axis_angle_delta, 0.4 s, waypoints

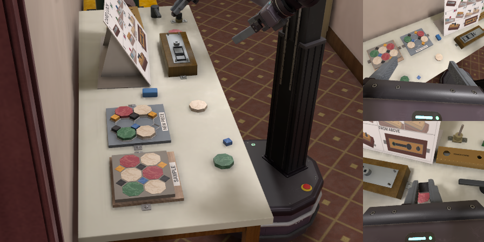R 233 -406 958, 72 -9 -68, -12 -99 0, 21. L 497 370 1248, 37 -63 -68, -86 -51 1, 110. Base. Camera 1411 1453 1920, -45 -69 -57, -84 54 0

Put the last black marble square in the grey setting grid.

right position: 8.5 -9.2 9.6; rotation: -0.04 0.06 1.00 0.8; gripper: 0.0
left position: -0.1 0.0 0.0; rotation: 0.13 -0.95 -0.29 0.1
base: 0.0 0.0 0.0
